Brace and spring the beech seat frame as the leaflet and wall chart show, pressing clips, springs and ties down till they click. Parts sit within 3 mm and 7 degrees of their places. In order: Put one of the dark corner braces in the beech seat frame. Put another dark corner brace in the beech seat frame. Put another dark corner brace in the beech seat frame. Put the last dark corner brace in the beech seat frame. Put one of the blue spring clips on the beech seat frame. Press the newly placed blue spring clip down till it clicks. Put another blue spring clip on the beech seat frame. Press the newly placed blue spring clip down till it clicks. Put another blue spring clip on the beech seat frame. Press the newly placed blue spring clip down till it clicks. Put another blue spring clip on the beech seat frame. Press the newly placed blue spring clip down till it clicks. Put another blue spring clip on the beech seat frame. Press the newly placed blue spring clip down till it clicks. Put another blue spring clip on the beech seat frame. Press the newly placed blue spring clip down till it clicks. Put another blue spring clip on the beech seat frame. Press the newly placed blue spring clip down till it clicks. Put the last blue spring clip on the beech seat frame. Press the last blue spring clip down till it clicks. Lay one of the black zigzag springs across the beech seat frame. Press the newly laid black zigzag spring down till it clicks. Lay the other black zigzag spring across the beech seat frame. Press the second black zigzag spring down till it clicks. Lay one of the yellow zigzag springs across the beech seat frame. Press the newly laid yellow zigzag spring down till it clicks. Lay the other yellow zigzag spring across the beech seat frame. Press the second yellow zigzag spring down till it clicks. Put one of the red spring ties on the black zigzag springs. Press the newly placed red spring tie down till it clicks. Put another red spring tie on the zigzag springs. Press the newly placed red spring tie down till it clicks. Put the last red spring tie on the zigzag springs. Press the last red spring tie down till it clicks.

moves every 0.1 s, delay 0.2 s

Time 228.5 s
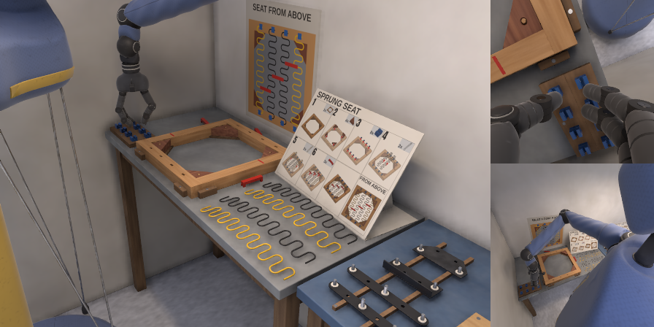C527 R402656639500600500402500481026t500475677i515524678m485524678e493529600

R497510499
hold
R499499500
hold
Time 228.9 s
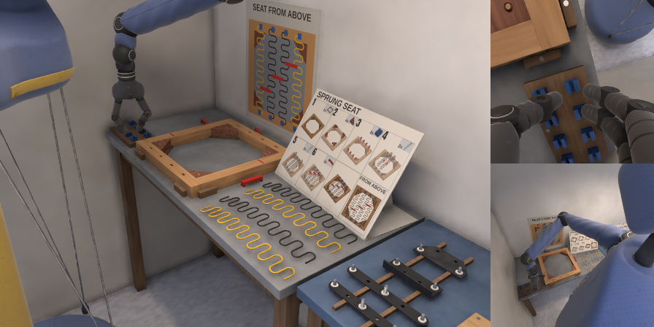C527 R400661638500600500403499477026t500475677i515524678m485524678e491532601

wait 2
R499505499
R500510498
R500512498
R499511499501500499500
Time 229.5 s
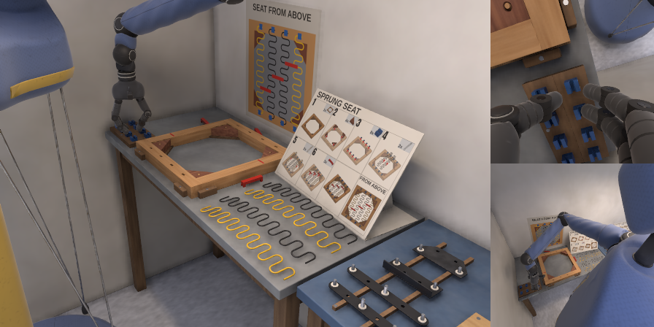C527 R400662638499600500403499477026t500475677i515524678m485524678e491533600

R498510499
R498509499
R499505499
hold
